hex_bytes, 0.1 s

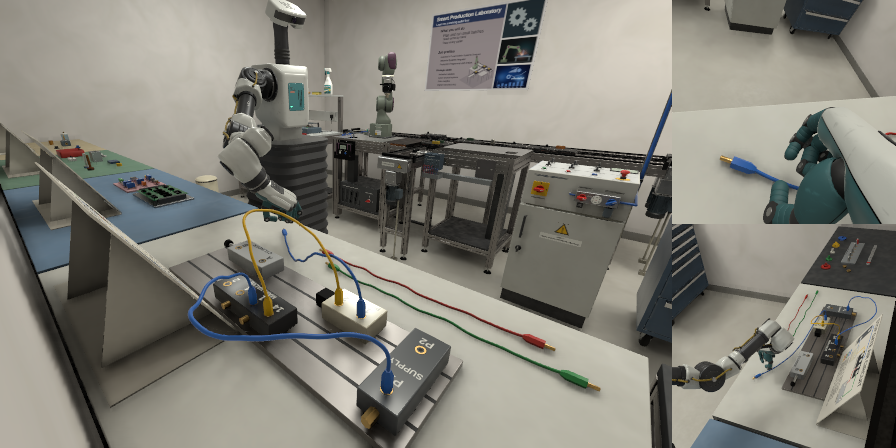R -151 331 810, -10 97 21, 98 7 16, 12, tips 17 28 106, 17 66 108, 6 43 74, -10 40 66, -21 39 60. Base. Camera 385, 0 38 92, 100 0 0

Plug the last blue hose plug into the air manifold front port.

8008118047C47FF7D3DF0800800800800800800800800800800800800800800800800800800
